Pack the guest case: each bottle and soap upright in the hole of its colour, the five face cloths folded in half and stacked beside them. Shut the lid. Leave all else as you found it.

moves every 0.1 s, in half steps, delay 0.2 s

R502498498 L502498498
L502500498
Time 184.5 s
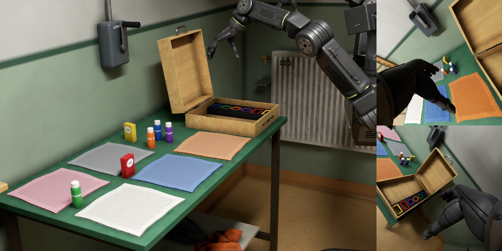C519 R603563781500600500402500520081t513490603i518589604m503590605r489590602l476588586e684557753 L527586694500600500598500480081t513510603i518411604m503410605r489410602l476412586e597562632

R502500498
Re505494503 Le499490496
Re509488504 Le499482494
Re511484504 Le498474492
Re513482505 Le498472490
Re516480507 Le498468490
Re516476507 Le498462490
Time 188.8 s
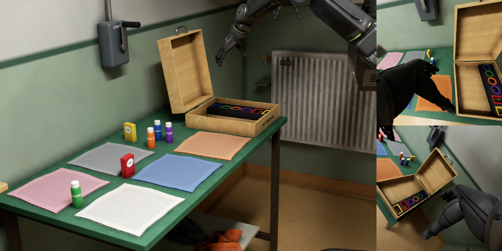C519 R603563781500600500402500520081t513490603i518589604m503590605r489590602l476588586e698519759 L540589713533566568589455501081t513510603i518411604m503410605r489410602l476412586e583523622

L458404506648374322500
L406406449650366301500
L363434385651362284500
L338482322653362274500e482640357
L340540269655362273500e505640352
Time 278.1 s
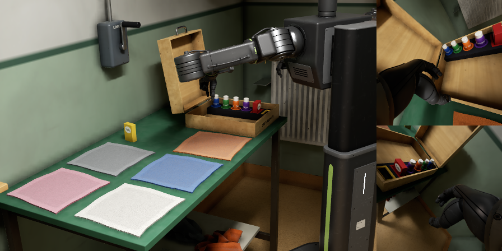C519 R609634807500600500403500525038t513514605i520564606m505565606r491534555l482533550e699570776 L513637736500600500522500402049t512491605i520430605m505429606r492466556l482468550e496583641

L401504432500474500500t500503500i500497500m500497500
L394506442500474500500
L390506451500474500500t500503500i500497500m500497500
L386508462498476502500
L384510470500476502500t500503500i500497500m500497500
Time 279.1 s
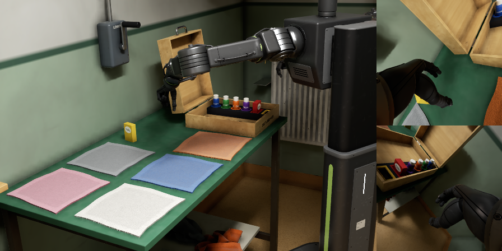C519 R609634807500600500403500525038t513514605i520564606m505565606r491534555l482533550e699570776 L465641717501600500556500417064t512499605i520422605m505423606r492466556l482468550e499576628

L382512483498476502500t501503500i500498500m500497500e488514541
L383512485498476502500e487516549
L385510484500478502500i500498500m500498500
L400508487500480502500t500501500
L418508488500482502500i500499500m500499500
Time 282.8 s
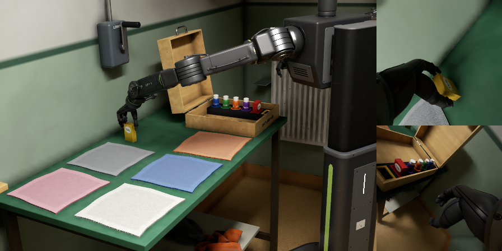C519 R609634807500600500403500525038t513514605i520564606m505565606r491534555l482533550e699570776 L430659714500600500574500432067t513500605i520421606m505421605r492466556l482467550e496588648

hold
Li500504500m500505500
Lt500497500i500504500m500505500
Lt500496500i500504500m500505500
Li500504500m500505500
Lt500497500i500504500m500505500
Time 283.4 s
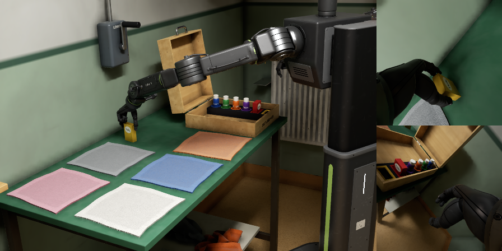C519 R609634807500600500403500525038t513514605i520564606m505565606r491534555l482533550e699570776 L430659714500600500574500432054t513494605i520427606m505429605r492466556l482467550e496588648

Lt500497500i500504500m500505500
Lt500496500i500505500m500505500
Lt500501500i500505500m500499500
Li500505500m500499500
Lt500497500i500501500m500502500
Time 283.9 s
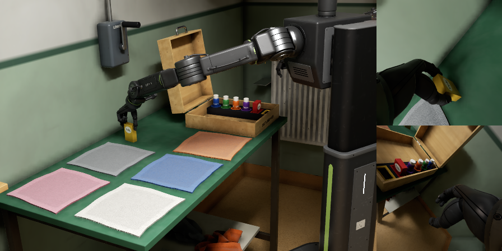C519 R609634807500600500403500525038t513514605i520564606m505565606r491534555l482533550e699570776 L430659714500600500574500432048t513494605i520433606m505432606r492466556l482467550e496588648

Lt500489500i500502500m500506499r500500498l500500498
Lt501483498i499505499m500509498
Lt501483498i499506499r500500497l501500498
Li499508499m500509498l501500498
Lr500500498
Lr500500498l500500498
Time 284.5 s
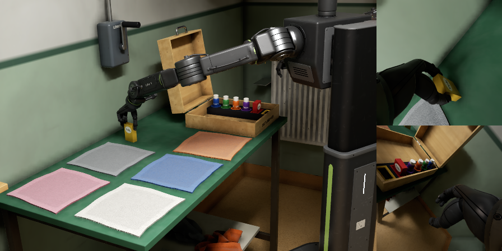C519 R609634807500600500403500525038t513514605i520564606m505565606r491534555l482533550e699570776 L430659714500600500574500432045t513492605i520433605m505434605r492466553l483467547e496588648

Lr500500498l500500498
hold
Lr500500498l500500498
L504490497
L505480497
L507460496r500499498l500499499
L511442494
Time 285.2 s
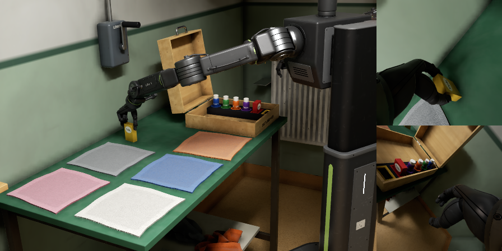C519 R609634807500600500403500525038t513514605i520564606m505565606r491534555l482533550e699570776 L431658714500600500574500432045t513492605i520434605m505434605r492466549l482467544e496588647

L527420495502504500500
L548410495502510500500
L575422497500518500500
L598442501500526500500t500484498r499499499l500499499
L615462504500532500500
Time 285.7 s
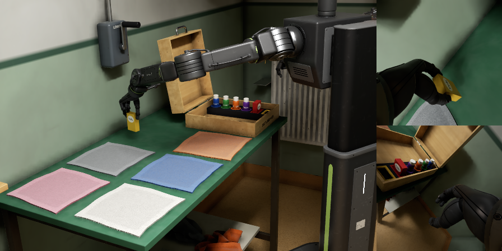C519 R609634807500600500403500525038t513514605i520564606m505565606r491534555l482533550e699570776 L439643713499600500569500428045t513492605i520434605m505434605r492465548l482466544e497581638

L624474506500536498500
L626478507500536498500
L626480507500536498500
L626482507500536498500
L626482505500538498500
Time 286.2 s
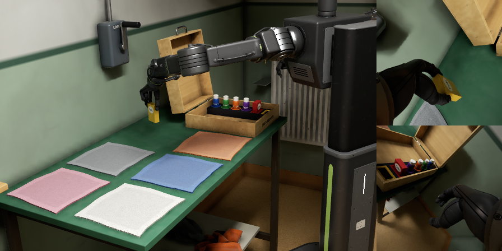C519 R609634807500600500403500525038t513514605i520564606m505565606r491534555l482533550e699570776 L461638714499600500552500415045t513492605i520434605m505434605r491465547l482465543e499575627

L626482507500538498500
L626482507502536498500
L626482509502536498500
L626484509500536498500
L627484513500536498500
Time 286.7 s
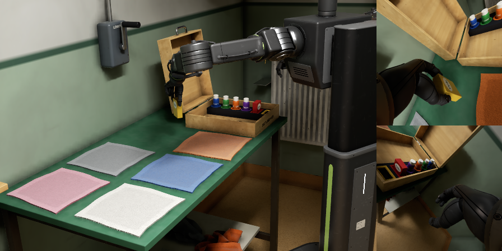C519 R609634807500600500403500525038t513514605i520564606m505565606r491534555l482533550e699570776 L488634716499600500527500404045t513492605i520434605m505434605r491465547l482465543e502571622

L626486518500534498500
L624488526500534498500
L621490533500532498500
L618492540500532498500e477530558
L617494546500530498500
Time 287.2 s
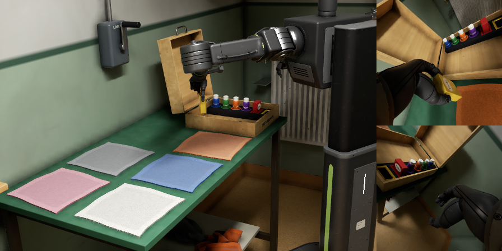C519 R609634807500600500403500525038t513514605i520564606m505565606r491534555l482533550e699570776 L513632721500600500503500400045t513492605i520434605m505434605r491465547l482465543e500573625

L613494553500528500500
L611496557500526500500
L608498560502524500500
L607498564502524500500
L605500565502524500500
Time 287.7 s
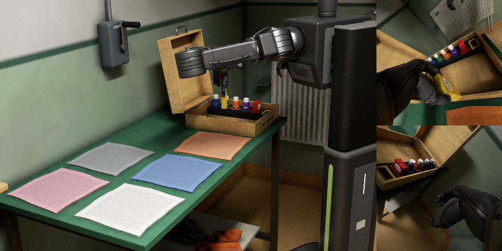C519 R609634807500600500403500525038t513514605i520564606m505565606r491534555l482533550e699570776 L536631733500600500484500401045t513492605i520434605m505434605r491465547l482465543e496581642

L605500567500524500500e505536626
L605500567500524500500
L603500567500522500500
L603498565502522500500
L603500565502522500500
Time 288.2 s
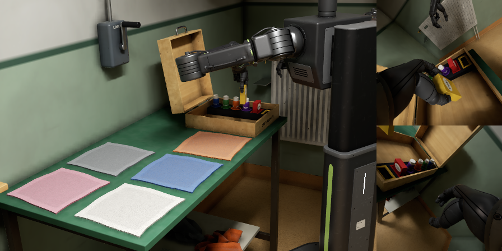C519 R610634807500600500403500525038t513514605i520564606m505565606r491534555l482533550e699570776 L557631747499600499468499405045t513492605i520434605m505434605r491465547l482465543e497589668

L603500565502524500500
L600506564502522500500e555514609
L588530554502520500500
L570556543502516500500
L544572524
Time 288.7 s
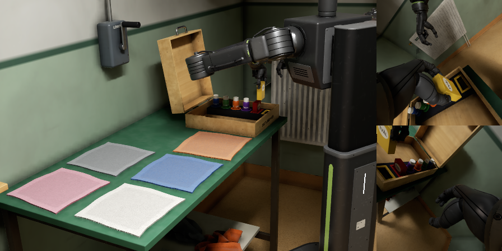C519 R610634807500600500403500525038t513514605i520564606m505565606r491534555l482533550e699570776 L577634761499600500453499411045t513492605i520434605m505434605r491465547l482465543e507594692

L520574510
L504560501
L499542496
L497522496
Lt502484498i500507499m499509498r500499500
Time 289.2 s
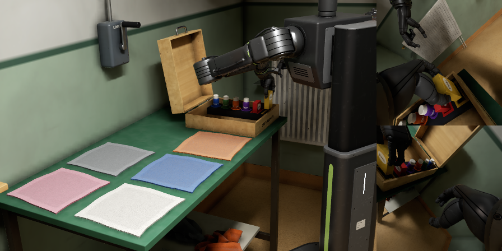C519 R610634807500600500403500525038t513514605i520564606m505565606r491534555l482533550e699570776 L581647763499600500451500413045t513492605i520434605m505434605r491465547l482465543e512601695

hold
L500500498
hold
hold
hold
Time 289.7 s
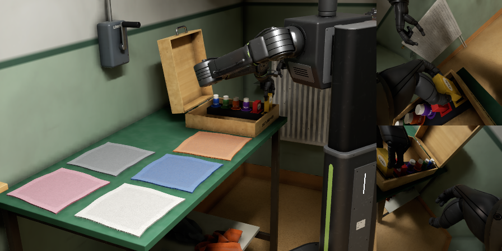C519 R610634807500600500403500525038t513514605i520564606m505565606r491534555l482533550e699570776 L581648763499600500451500413045t514492605i520434605m505434605r491464547l482465543e512602694

hold
L497498495t499484498
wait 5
L500500498500502500500
L499504496500504500500
L499508496
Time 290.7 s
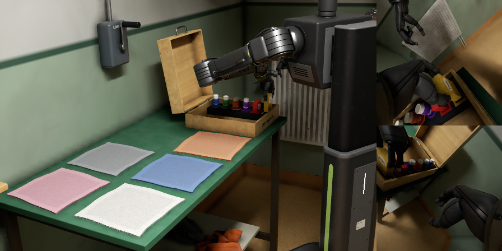C519 R610634807500600500403500525038t513514605i520564606m505565606r491534555l482533550e699570776 L581648763499600500451500413045t513492604i520434605m505434605r491464547l482465543e512602694

L499510496502504500500
L499512496
L499514496
L500514498
L500514498
